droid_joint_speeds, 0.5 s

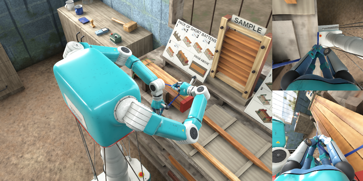R joints 37 24 -30 74 103 -70 121, 482 -49 1020, -8 92 -37, -26 -38 -89, 0, tips 0 -4 125, 7 0 126, 0 4 127, -7 0 127. L joints 66 8 -85 81 76 -64 126, 317 -89 901, -16 -24 -96, -72 -63 28, 0, tips 0 5 125, 6 0 128, 0 -5 127, -6 0 128. Torso joints 593. Base. Camera -320 -792 2093, 40 58 -71, 79 -62 -6

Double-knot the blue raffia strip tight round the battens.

[0.00, 0.00, 0.00, 0.00, 0.00, 0.00, 0.00, 1.00, 0.000, 0.000, 0.000, 0.000, 0.000, 0.000, 0.000, 0.000, 0.000, 0.000, 0.000, 0.000, -0.03, 0.02, 0.00, 0.05, -0.01, 0.01, 0.05, 1.00, 0.000, 0.000, 0.000, 0.000, 0.000, 0.000, 0.000, 0.000, 0.000, 0.000, 0.000, 0.000, 0.000, 0.000, 0.000, 0.000]
